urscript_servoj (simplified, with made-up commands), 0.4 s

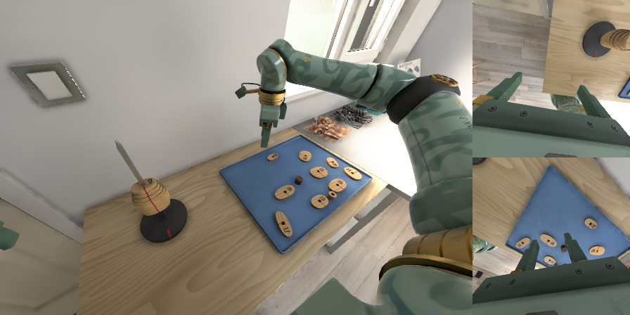R joints 116 58 -91 101 -123 120 -51, 517 -315 230, 1 1 -100, 81 -59 0, 51. L joints 139 59 -101 122 156 -120 103, 414 256 298, 0 0 -100, 0 -100 0, 110. Torso joints 220. Base. Head -28 42. Camera 193 -39 520, 66 -35 -67, -47 -88 0
right: servoj([2.0171, 1.0154, -1.5936, 1.7651, -2.1419, 2.0904, -0.8908])
right: rq_move(138)
left: servoj([2.4197, 1.0342, -1.7678, 2.1241, 2.7204, -2.0890, 1.7978])
left: rq_move(0)
set_torso([0.220])
set_base([0.000, 0.000, 0.0000])
set_head([-0.4899, 0.7314])

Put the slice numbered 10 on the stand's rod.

right: servoj([1.9469, 1.2557, -1.5984, 1.7030, -2.2057, 2.0553, -0.6826])
set_base([0.000, 0.000, 0.0001])
